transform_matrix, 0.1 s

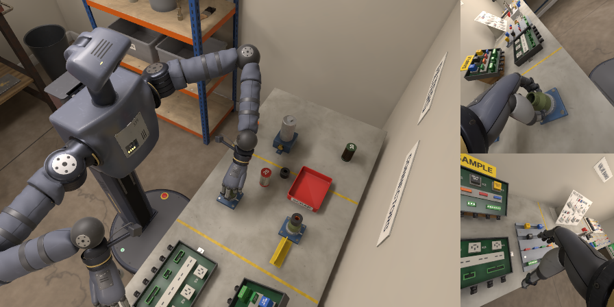R 402 -401 237, 0 0 -100, 77 -64 0, 96, tips 15 -12 123, 21 106 124, 4 106 125, -13 107 122, -28 104 102. L 438 97 63, 0 0 -100, -7 100 0, 37, tips 15 -20 124, 24 -72 125, 5 -73 125, -10 -43 56, -22 -42 50. Base. Camera 738 -434 1141, -29 51 -81, 87 50 0
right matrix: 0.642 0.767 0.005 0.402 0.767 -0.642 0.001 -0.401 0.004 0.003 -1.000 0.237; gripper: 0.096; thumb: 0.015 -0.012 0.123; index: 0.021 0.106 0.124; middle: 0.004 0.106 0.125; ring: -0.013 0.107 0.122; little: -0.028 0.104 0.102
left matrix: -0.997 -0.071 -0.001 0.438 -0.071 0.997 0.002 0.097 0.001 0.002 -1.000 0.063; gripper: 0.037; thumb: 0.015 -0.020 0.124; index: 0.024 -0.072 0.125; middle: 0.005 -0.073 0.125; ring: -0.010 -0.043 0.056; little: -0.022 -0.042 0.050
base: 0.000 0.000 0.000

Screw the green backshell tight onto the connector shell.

right matrix: 0.642 0.767 0.004 0.402 0.767 -0.642 0.001 -0.401 0.004 0.003 -1.000 0.237
left matrix: -0.964 0.266 0.000 0.438 0.266 0.964 0.003 0.098 0.001 0.002 -1.000 0.063; gripper: 0.023; thumb: 0.017 -0.042 0.120; index: 0.023 -0.061 0.123; middle: 0.005 -0.062 0.122; ring: -0.010 -0.044 0.056; little: -0.021 -0.042 0.050
